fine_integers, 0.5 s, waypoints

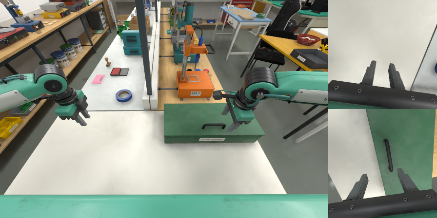R 438 -263 208, 11 0 -99, 99 -1 11, 68. L 452 338 197, 1 0 -100, 100 0 1, 29. Base. Head 0 49. Camera 133 1 631, 66 0 -75, 0 -100 0
43783,-26282,20838,21712,21577,1272,6760,45227,33784,19715,22119,22185,59,2912,0,0,0,-13,8488

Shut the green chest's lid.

39156,-30162,25040,22214,22108,281,7960,45231,33755,19733,22115,22183,61,2912,85,-47,-2,-13,8406
